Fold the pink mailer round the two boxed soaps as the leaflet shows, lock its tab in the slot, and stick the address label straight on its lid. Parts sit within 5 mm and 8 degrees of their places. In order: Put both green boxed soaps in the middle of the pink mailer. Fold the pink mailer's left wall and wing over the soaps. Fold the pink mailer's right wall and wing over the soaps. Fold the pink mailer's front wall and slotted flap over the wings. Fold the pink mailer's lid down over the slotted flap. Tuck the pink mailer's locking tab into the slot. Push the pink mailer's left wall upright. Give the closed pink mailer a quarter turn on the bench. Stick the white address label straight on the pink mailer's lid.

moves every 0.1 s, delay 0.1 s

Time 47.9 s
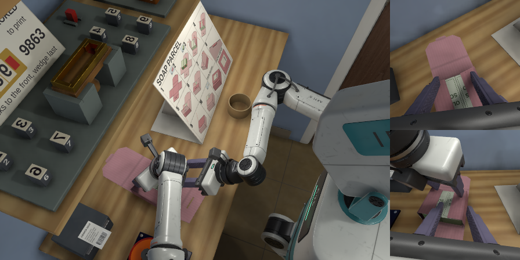C557 R480729359420556522536515592057e559692415 L458733361464587533568501573076e487667264

R509500495504482499500
R509500495504482498500
R508500495504482499500
R508500495503482499500
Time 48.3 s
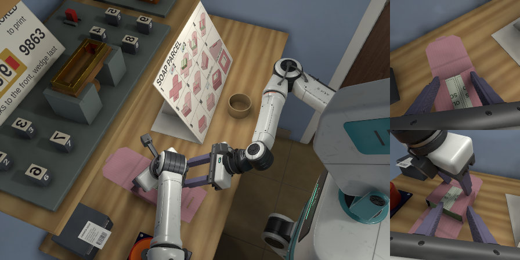C557 R484729356417556503509509599057e568689424 L458733361464587533568501573076e487667264

R509500495503482499500
R510500495504482499500
R510500495504481499500e521488512 Le501502504
R509501495504481498500
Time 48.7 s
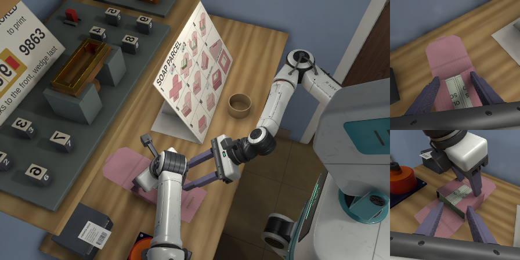C557 R488728354420558484482503598057e578687431 L458733361464587533568501573076e487667264

R509501495504482498500
R509502495504482499500
R508504496504482499500
R507506496504482498500
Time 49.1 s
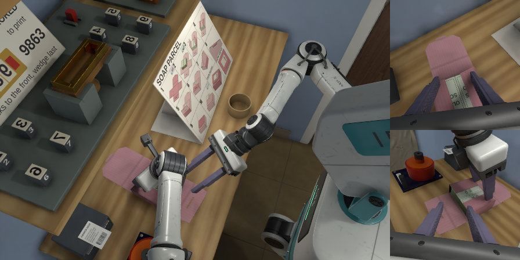C557 R492728351428561466456497590057e585682434 L458733361464587533568501573076e487667264

R506508494504482498500e503486500
R506512493503482497500e498490498
R505516493504482496500e492502497
R503518493504482497500e490509497
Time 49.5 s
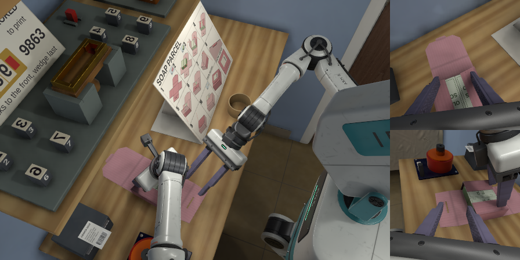C557 R495732349441565452433495574057e587677434 L458733361464587533568501573076e487667264

R502519493504483497500
R501519494503485497500
R500514497502490498500
R500510499
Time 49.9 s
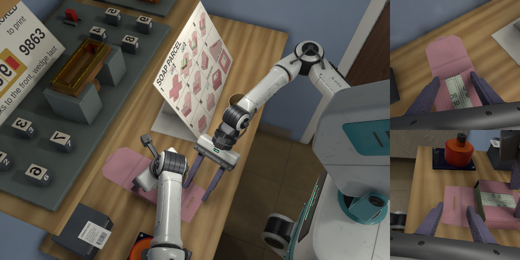C557 R496740346458570443417495555057e582682432 L458733361464587533568501573076e487667264

R500505500
hold
hold
R498503501500500500500
R497503502
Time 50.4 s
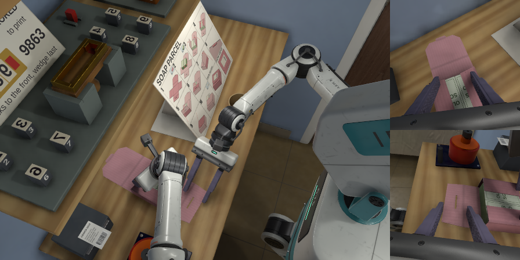C557 R496742346460571442415495552057e581684432 L458733361464587533568501573076e487667264

R495503503
R494503504
R494502504
R494501504
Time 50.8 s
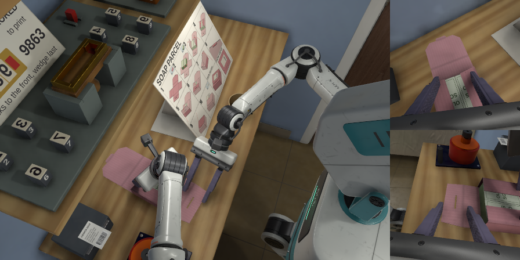C557 R496742346461570441414496551058e580685432 L458733361463587533568501573076e487667264

R494499504
R494498504
R493496504
R493493504
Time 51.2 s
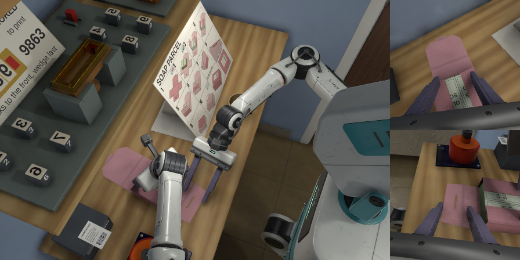C557 R496742346462571441414497551058e580685432 L458733361463587533568501573076e487667264

R493491504
R492490505501502503500
R492490505
R491489506502501504500
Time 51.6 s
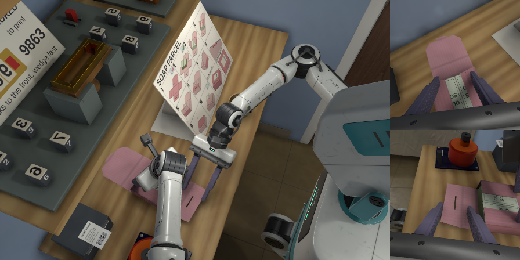C557 R495739346461571441414496551058e580684432 L458733361463587533568501573076e487667264

R490489507502501505500
R489490507502502505500
R488491508503502505500
R487492508503502505500
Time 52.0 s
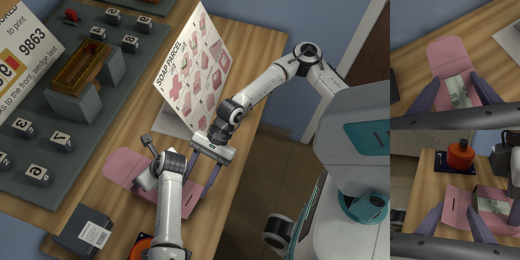C557 R494734347459570442414492551058e581682432 L458733361463587533568501573076e487667264

R489494507503501505500
R492495504502501504500
R496496502
hold
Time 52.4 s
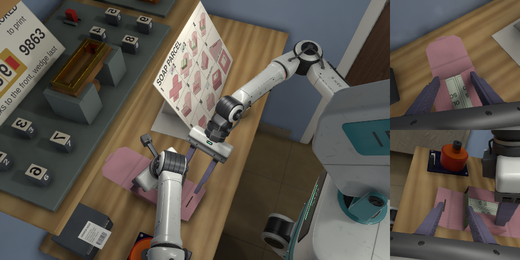C557 R489731349454570445416485552057e580680432 L458733361463587533568501573076e487667264

hold
hold
R506503497499500498500 L502509499496500498500
R512506493498500497500 L502509500494500496500
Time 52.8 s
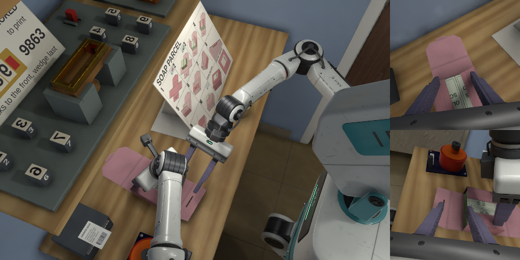C557 R490731349453570445416485552057e581680432 L458733361463587533568501573076e487667264

R514511492497500495500e503500502 L501509500494500495500
R512515493497500494500 L501509501494500495500
R507518496498500496500 L501509501494500496500
R503519498498500497500 L500509501495500497500
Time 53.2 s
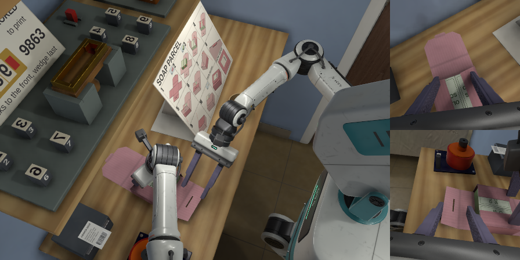C557 R495736346458571443415493553057e581680432 L458733361470591528568501573075e487667268

R499513501 L500509501496500498500
R497508502
R496503503
R495501503
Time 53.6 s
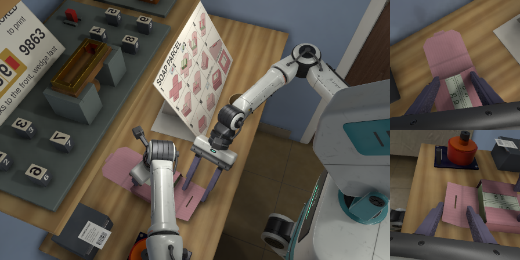C557 R495741346460570442415495553057e581683432 L458733361472593525568501573075e488667270

R494498504501500501500
R493495504501500502500
R492491505502501504500
R491490505503501505500
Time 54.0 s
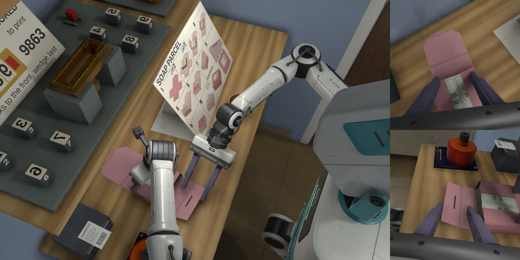C557 R494739347460570442415494552058e580684432 L457733361472593525568501573075e488667270

R491490506503501506500
R490490506504501507500
R489491507505502508500
R491492506505503510500
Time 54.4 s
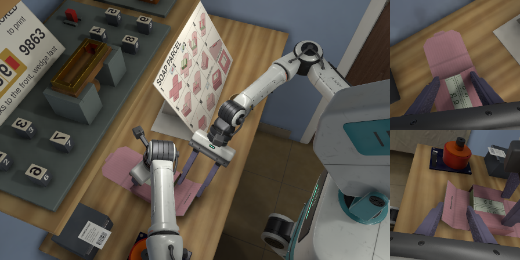C557 R491734348453570446416484552057e581681432 L457733361472593525568501573075e488667270

R492500507507504514500
R493508506509503516500
R493510504508502516500
R493509504507502515500
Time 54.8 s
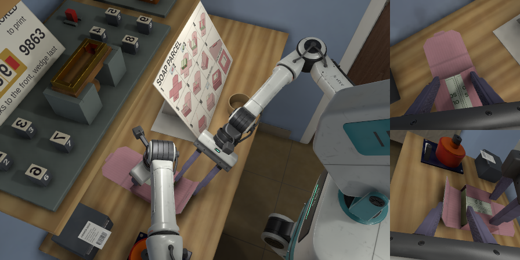C557 R488735350437564455424461552057e583678433 L457733361472593525568501573076e488667270

R494503504504502510500e502513502
R494497505500503504500
R493495507497504499500
R493494509494505497500
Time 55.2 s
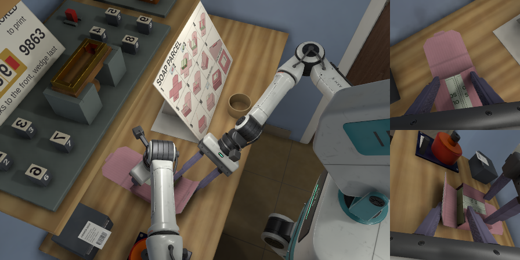C557 R487736352429557460431451553057e584683434 L457733361472593525568501573076e488667270

R492494511492507496500
R493495511491508495500
R492496512491509494500
R492496513491510494500
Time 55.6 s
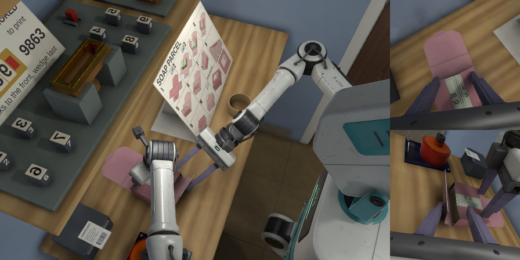C557 R484733355429557459434463565057e585683434 L457733362472593525568501573076e488667270

R492497513491510493500
R493498513492510494500
R493498512494509495500
R493499511495509495497
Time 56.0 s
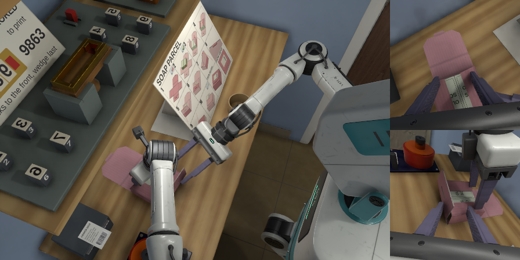C557 R481731360428559462441478578057e586683435 L457733362472593525568501573076e488667270

R493499510495508496500
R494499508496507497500
hold
hold
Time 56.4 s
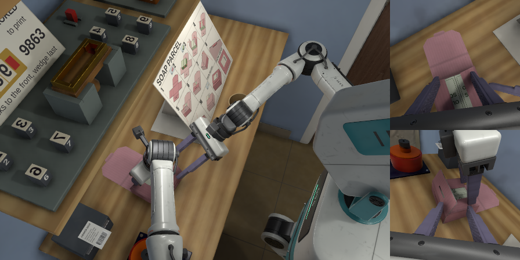C557 R479731364428560466449487585057e585683434 L457733362472593525568501573075e488667270

hold
hold
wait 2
R500497501500502500495e501493500
R502492500499503499500e501492500
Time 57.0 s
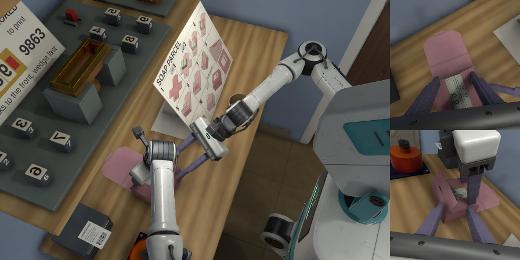C557 R479730363428560466449487585055e585683434 L457733362472593525568501573076e488667270

R500489501
R498489501
R495494503
R492499504
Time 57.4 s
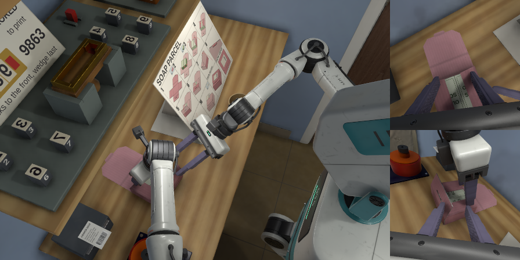C557 R480726364428561468451488587050e586680434 L457733362472592525568501573076e488667270

R492502505
R494504504
R495505504
R495506504500500501500
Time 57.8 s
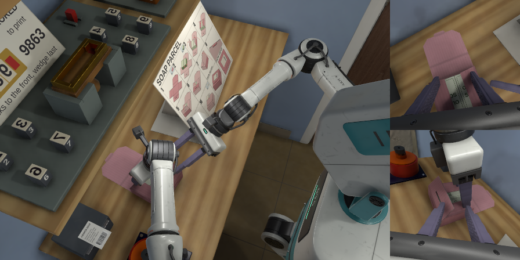C557 R477726365428561467451488586050e585680434 L457733362472592525568501573076e488667270

R495507504
R496508504
R497508503
R498509503
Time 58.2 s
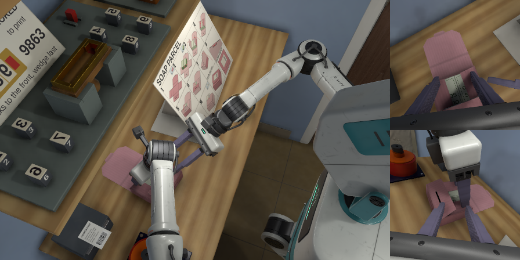C557 R476728366427560467451488586050e584682434 L457733362472592525568501573076e488667270

R500510502499500497500
R502511500497500495500
R505510499497500497500
R507510500498500500500
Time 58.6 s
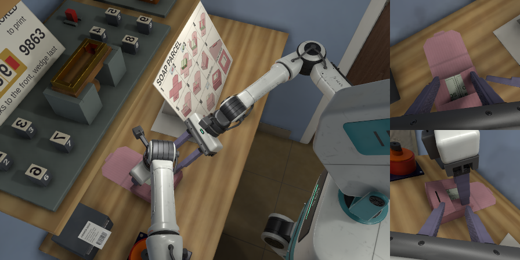C557 R475730367429561465451492587049e584683434 L457733362472592525568501573076e488667270

R506510501
hold
hold
R501510500 L501497499
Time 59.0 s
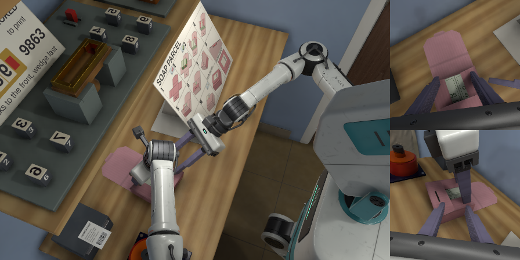C557 R477731367428559464451494587049e587684435 L457733362472592525568501573076e488667270

L500487500498501500500
L491487505501507500500
L480494509503514500500
L475500510504517500500
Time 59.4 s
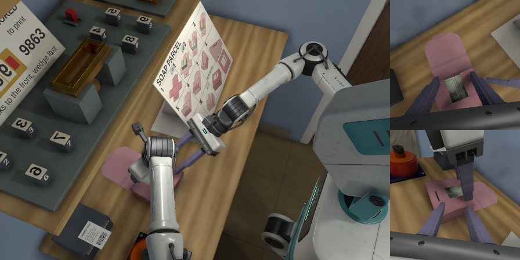C557 R477731367428558463451494587050e587684435 L456729362473593526571501570076e488666271

R501510501502500497500 L475501511504517500500
R501511501504500494500 L476500511504516501500
R500511500507500490500 L476500511505516501500
R500511500508501488500e481483489 L476500510505517501500
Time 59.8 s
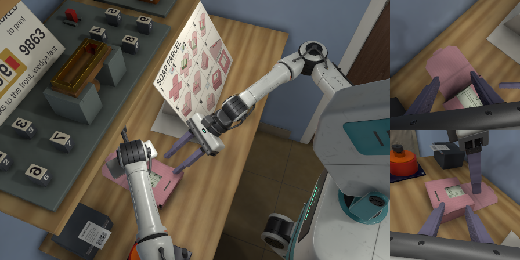C557 R477731367429561464451494587050e585683434 L446729367481591537586497550076e487672272

R501511500508501488500e481484488 L476503509504517501503
R501511501508501488500e482487488 L476509510505514501500
R501511501507501489500e483489488 L475516509506510501500
R501511501507501489500 L476526505506506502500
